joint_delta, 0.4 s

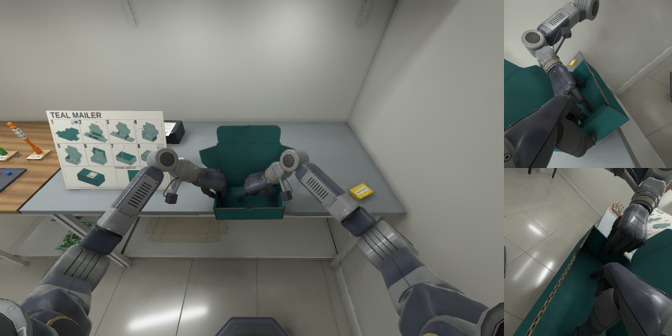R joints 20 52 -61 69 72 -73 -57, 526 -8 812, 8 1 -100, 2 100 1, 74, tips 14 -15 121, 14 104 124, 6 43 74, -10 40 66, -22 39 59. L joints 42 50 -63 80 79 -78 -67, 518 120 847, 16 -8 -98, -5 99 -9, 1, tips 16 -33 123, 17 -51 125, 7 -46 62, -10 -43 56, -22 -41 51. Torso joints 533. Base. Camera 108 0 1397, 71 0 -71, 1 -100 0

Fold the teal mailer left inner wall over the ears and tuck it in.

R494496496480498503488485t501508501i502487504m500500500r500500500l500501500 L500493482472505515479499t501482494i503517492m500500501r500500500l500500500 T498 B500500500
